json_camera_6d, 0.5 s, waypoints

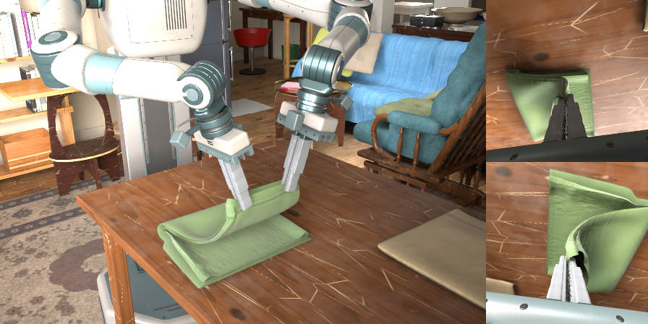R 1 79 1035, 29 84 47, -57 -24 79, 4. L 98 48 1094, -24 93 27, 57 35 -74, 3. Base. Camera 567, -3 -93 -37
{"right": {"position": [0.001, 0.079, 1.035], "rotation": [-0.770, 0.493, -0.404, -0.569, -0.244, 0.786], "gripper": 0.004}, "left": {"position": [0.098, 0.048, 1.094], "rotation": [0.789, 0.025, 0.614, 0.567, 0.354, -0.744], "gripper": 0.003}, "base": [0.000, 0.000, 0.000]}

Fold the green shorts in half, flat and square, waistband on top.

{"right": {"position": [0.023, 0.139, 1.025], "rotation": [-0.777, 0.482, -0.405, -0.566, -0.253, 0.785], "gripper": 0.000}, "left": {"position": [0.119, 0.109, 1.086], "rotation": [0.788, 0.017, 0.615, 0.566, 0.375, -0.734], "gripper": 0.000}, "base": [0.000, 0.000, 0.000]}
